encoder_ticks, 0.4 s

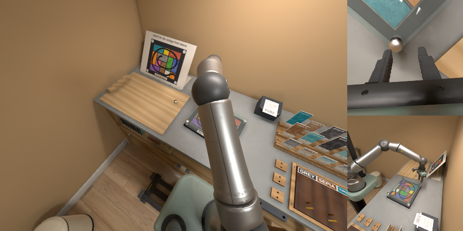R joints -51 54 -37 72 33 65 148, 589 327 89, 0 0 -100, -69 72 0, 39. Torso joints 509. Base. Camera -6 187 689, 49 30 -82, 53 -85 0
1470,2661,1630,2865,2419,2783,3733,39,509,0,0,2048

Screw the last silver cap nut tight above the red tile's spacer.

1443,2647,1722,2843,2336,2772,3350,39,510,0,0,2048
